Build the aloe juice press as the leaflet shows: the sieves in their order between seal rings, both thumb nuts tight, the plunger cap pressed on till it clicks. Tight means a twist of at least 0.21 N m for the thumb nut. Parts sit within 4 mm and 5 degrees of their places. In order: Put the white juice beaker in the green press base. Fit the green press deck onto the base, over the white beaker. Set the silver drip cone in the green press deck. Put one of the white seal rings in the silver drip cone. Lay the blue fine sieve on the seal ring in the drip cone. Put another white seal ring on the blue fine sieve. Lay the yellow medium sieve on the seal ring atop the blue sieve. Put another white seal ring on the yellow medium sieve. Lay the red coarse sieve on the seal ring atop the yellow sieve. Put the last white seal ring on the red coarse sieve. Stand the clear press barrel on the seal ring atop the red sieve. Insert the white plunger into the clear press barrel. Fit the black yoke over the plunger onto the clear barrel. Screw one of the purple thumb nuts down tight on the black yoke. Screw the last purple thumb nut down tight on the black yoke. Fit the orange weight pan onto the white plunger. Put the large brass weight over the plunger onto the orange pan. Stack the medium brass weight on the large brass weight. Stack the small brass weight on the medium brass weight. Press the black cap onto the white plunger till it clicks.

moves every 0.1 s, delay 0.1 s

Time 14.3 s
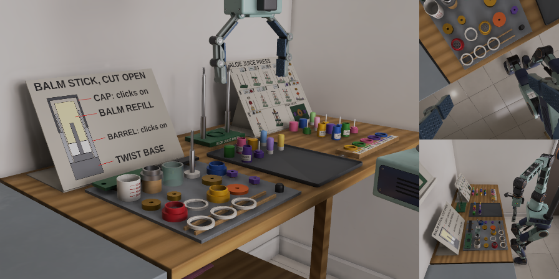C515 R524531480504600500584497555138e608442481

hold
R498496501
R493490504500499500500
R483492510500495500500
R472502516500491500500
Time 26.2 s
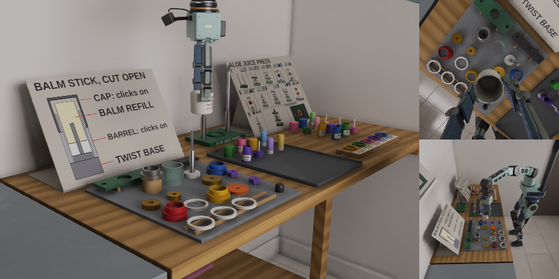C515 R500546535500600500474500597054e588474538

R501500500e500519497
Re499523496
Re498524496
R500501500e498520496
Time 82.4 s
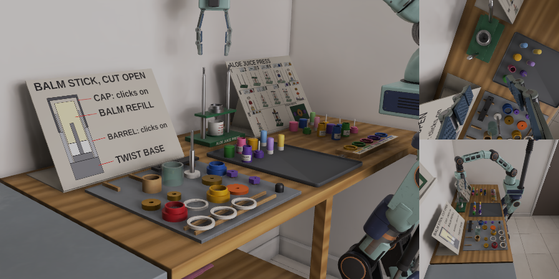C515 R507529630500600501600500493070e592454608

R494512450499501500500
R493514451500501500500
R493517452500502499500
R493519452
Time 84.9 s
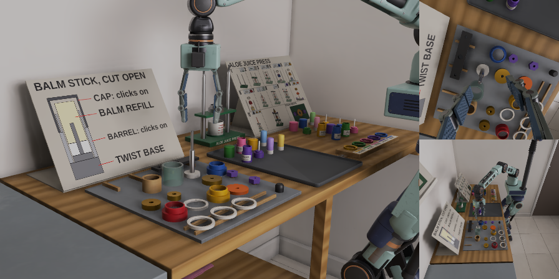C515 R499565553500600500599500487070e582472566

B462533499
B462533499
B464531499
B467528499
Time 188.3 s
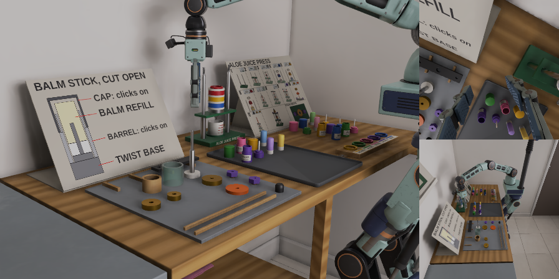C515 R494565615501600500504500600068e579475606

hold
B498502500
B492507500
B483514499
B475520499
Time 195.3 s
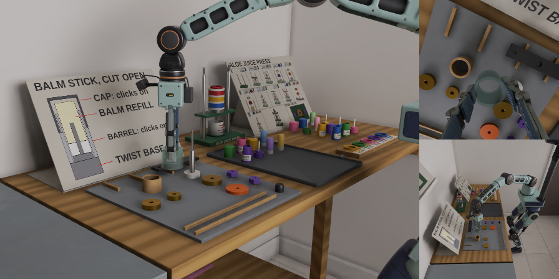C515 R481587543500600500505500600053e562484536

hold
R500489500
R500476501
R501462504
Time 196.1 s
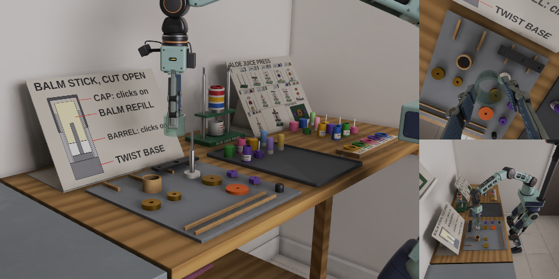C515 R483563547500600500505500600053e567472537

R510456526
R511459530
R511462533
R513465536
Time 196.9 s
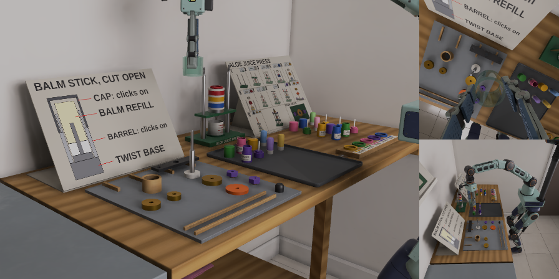C515 R494530577500600499505501600053e577461548

R512491533
R508500523
R505506513501500500500
R501505504
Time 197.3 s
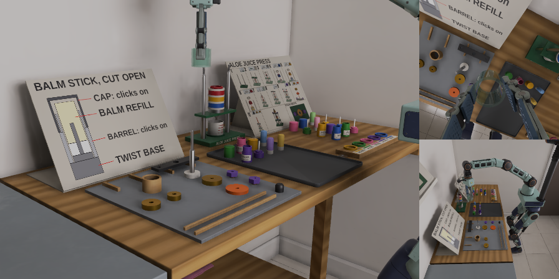C515 R498527589500600499505501600053e579462555

hold
hold
R500500500
B500499500
B500496500
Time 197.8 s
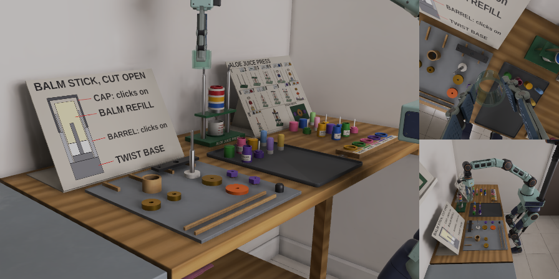C515 R498528590500600500505500600053e579462555

B500490500
B500483500
B499476501
B499472501
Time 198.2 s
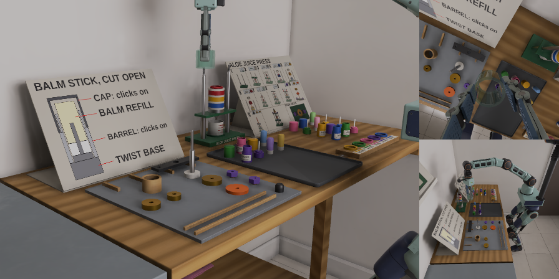C515 R502528594500600500505500600053e582462558

B499469501
B499467500
B499468500
B500471501
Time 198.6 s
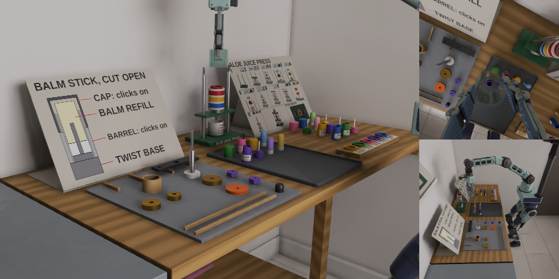C515 R512528603500600500504500600053e591462567

B500474501
B500479500
B499485500
B499493500
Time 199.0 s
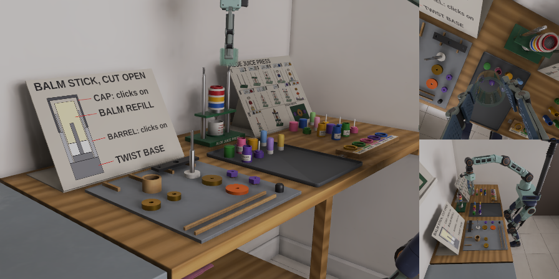C515 R519528611500600500504500600053e599462576

B502497500
B510493501
B519486501
B527478501
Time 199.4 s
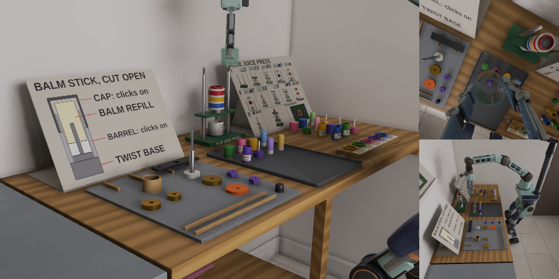C515 R519528614500600501504499600053e600462579

B533473501
B537470502
B539468502
B540467502
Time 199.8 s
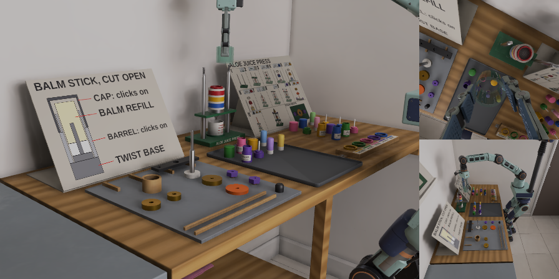C515 R516528633500600500504500600053e597462596

B538469502
B534473501
B528478501
B520484501
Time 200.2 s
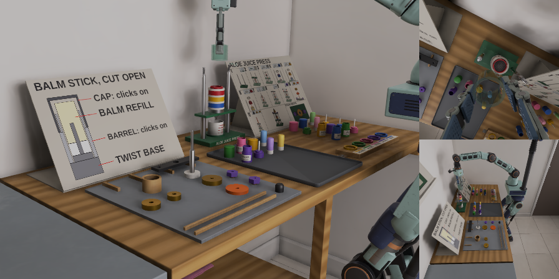C515 R512528653500600500503500600053e594462617

B511491501
hold
hold
hold
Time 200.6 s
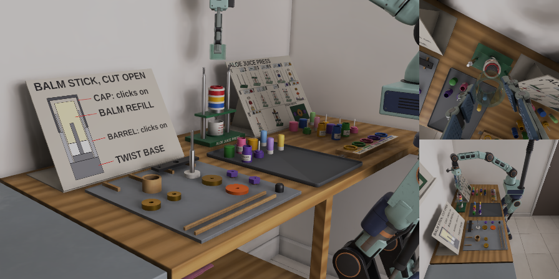C515 R511528658500600500503500600053e593462624

hold
hold
hold
R499509503
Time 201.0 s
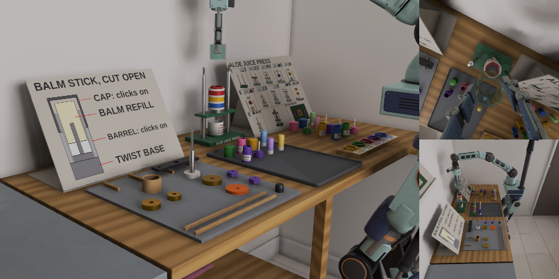C515 R511528657500600500503500600053e593462624

R499518506
R499526507500501500500
R499529506
R499530503
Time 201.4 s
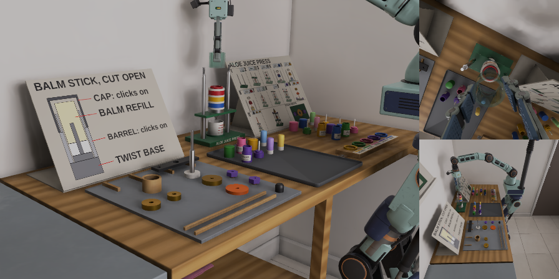C515 R511537660500600500504500600053e592464625

R499528501
R500522500
R500514500
R500505500
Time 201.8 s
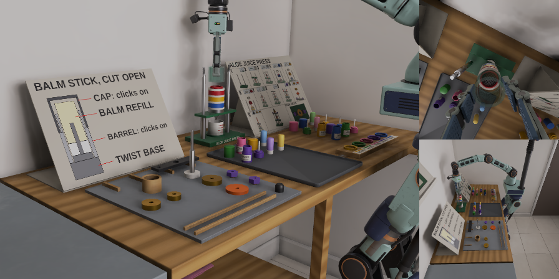C515 R511548660500600500504500600053e591466626

R500501500
hold
hold
R500503500
R501507500
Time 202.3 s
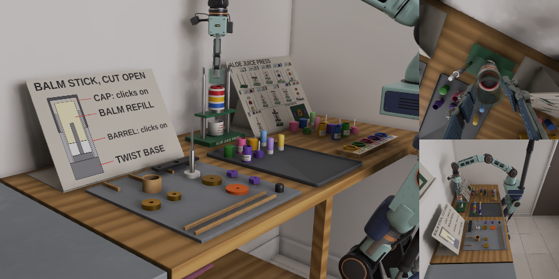C515 R511549660500600500504500600053e591466626

R501508500
R500506500
R500505500
R500505500
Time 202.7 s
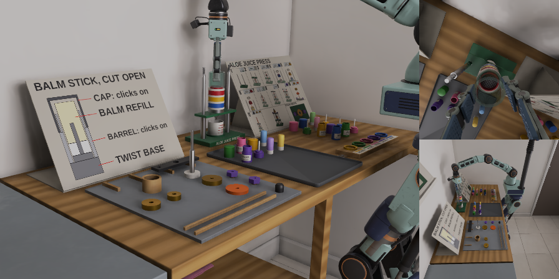C515 R511552660500600500504500600053e591466627

R500503500
hold
hold
R500500500500500500515
R500500500500500500510
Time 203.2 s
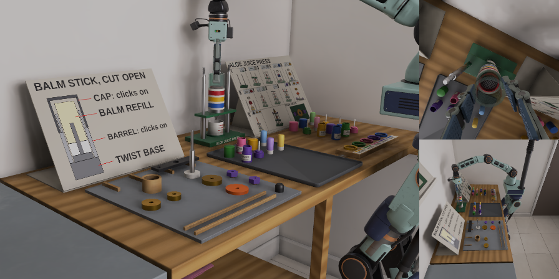C515 R511553660500600500504500600053e591467627

hold
hold
R500494500
R500483500
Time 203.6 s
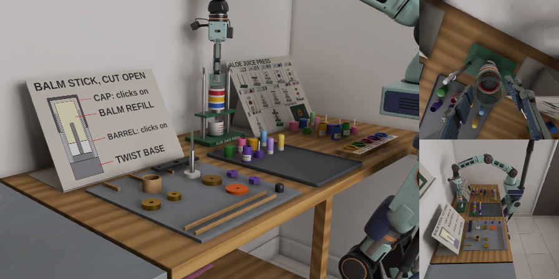C515 R511553660500600500504500600064e591467627

R499472495
R498465486
R496467474
R494474461
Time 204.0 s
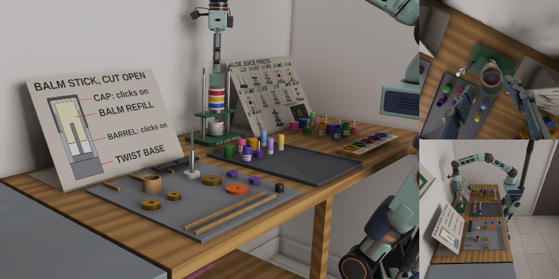C515 R510542658500600500504500600064e592463625

R493484453
R492491450
R491496449499500500463
R491500448
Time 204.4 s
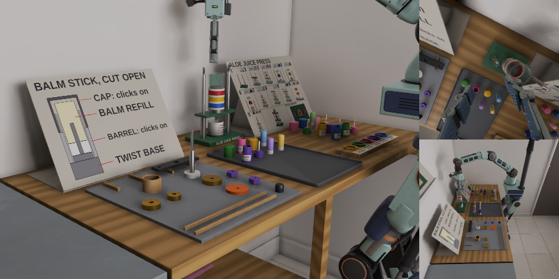C515 R507534638500600500504500600064e592457615

R491502448
R492505449
R492507450
R492509449
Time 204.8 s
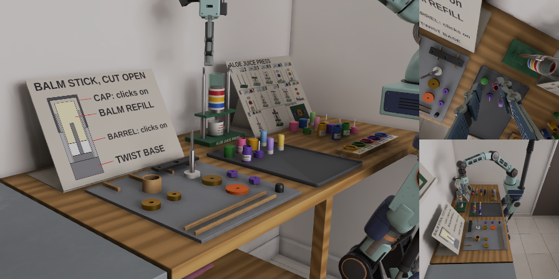C515 R503535616500600500504500600027e591456605

R491511450
R491513451500500500500
R492515450
R492517450
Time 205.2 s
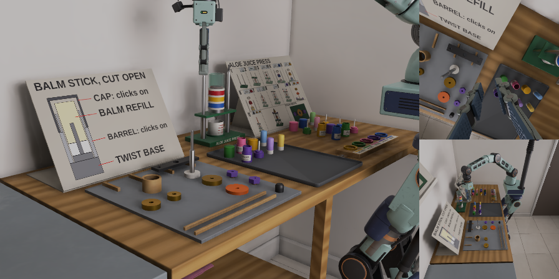C515 R499539594500600500504500600027e587459595

R492519453
R492522454
R492526456
R493531459
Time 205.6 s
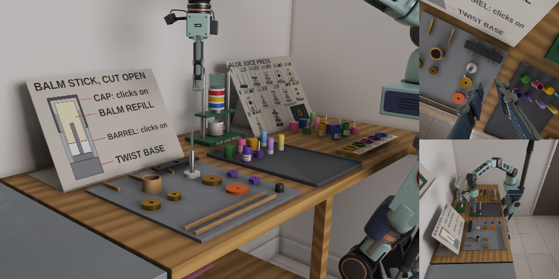C515 R496548572500600500504500600027e582467585

R494535467
R496535477
R498530488
R499521496
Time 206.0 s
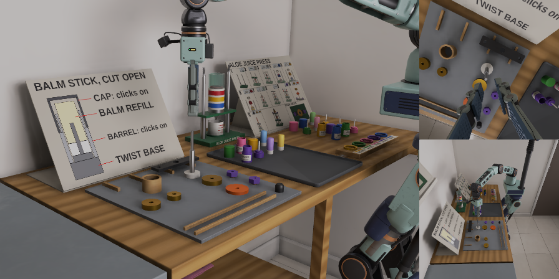C515 R493563557500600501504499600027e578478577

R499512499
R500504501
hold
R500500500
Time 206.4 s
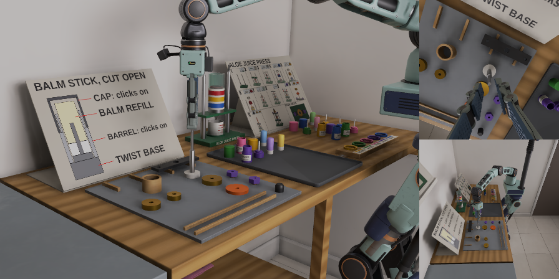C515 R493569556500600500504500600027e577480576

hold
hold
R500509500
R499520500
R499529500500500499500
